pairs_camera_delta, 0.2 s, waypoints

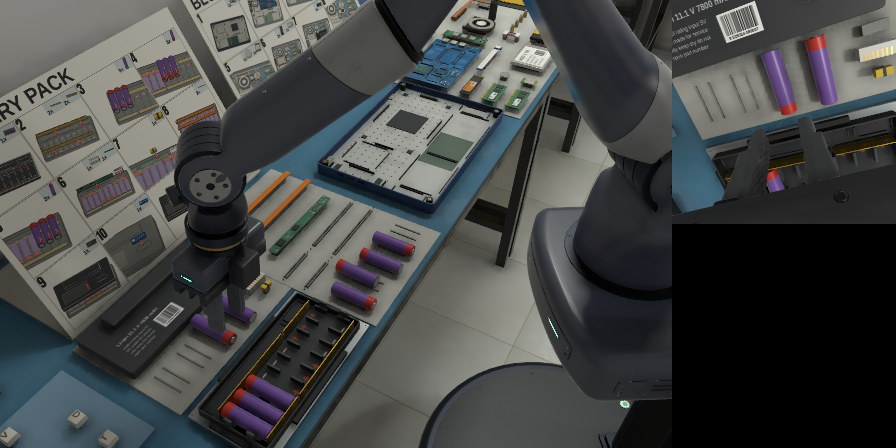R -135 110 799, -4 76 65, 52 -53 66, 28. Camera 687, -1 -74 -68

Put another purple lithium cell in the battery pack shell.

position x=-25 y=-7 z=+21 rotation rx=+2.0 ry=+0.9 rz=-1.9
